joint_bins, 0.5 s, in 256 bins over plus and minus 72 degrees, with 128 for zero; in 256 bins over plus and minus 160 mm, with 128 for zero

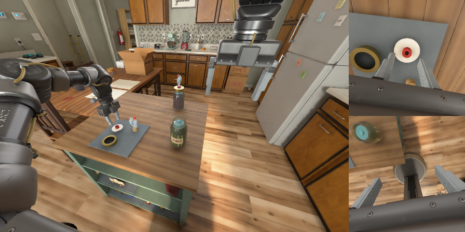R joints 151 1 -117 83 -77 63 164, 454 -55 390, 0 0 -100, 0 -100 0, 110. L joints 115 44 -135 68 -71 27 11, 577 517 77, 0 -1 -100, 98 -17 0, 48. Torso joints 620. Base. Camera 134 22 530, 77 20 -60, 25 -97 0

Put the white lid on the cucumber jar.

128 128 128 128 128 128 128 255 120 129 131 128 133 124 131 110 128 128 128 128
